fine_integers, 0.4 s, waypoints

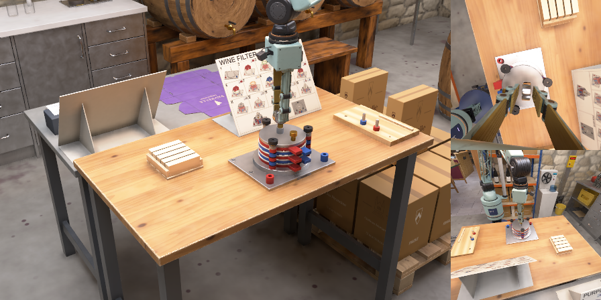R 755 321 172, 0 0 -100, 94 -35 0, 40. Camera -432 1356 899, 72 -49 -48, -57 -82 -2
75510,32051,17212,-25803,-17881,5,3991

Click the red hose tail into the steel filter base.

75537,31733,21918,-25786,-17879,20,3990
